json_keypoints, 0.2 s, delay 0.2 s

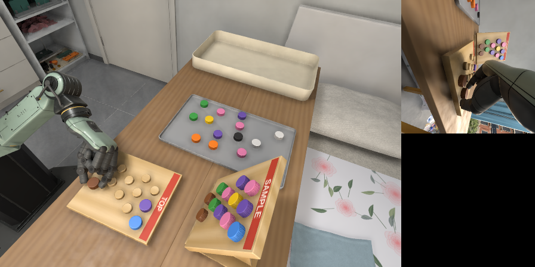R 418 53 39, 14 -74 -65, 99 16 4, 19, tips 19 30 148, 20 83 150, 9 54 75, -13 51 68. Base. Camera 768 -104 574, -21 61 -76, 92 39 5
{"arm": {"points": [400.8, 141.7, 117.2, 398.9, 49.5, 38.0, 437.4, 55.7, 39.5], "thumb": [19.2, 30.2, 148.4], "index": [19.9, 82.7, 150.1], "middle": [8.5, 53.9, 75.5], "ring": [-13.5, 51.4, 67.5]}, "base": [0.0, 0.0, 0.000]}

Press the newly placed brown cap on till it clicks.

{"arm": {"points": [394.5, 144.1, 135.8, 379.8, 49.7, 60.4, 419.2, 55.7, 55.9], "thumb": [19.4, 29.3, 148.3], "index": [19.7, 83.3, 150.1], "middle": [7.6, 52.8, 86.4], "ring": [-13.4, 49.0, 78.0]}}
